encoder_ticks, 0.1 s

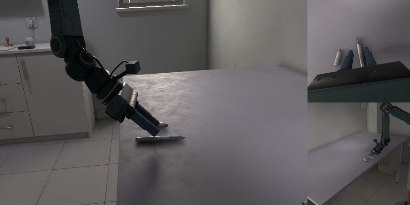R joints -5 56 132 42 -29 70, 408 -138 39, 44 -55 -71, -78 -62 0, 34. Camera -33 -518 311, 72 61 -34, 63 -77 -5
1997,2684,3547,2528,1718,2845,34

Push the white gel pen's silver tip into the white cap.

2009,2710,3528,2527,1704,2840,34
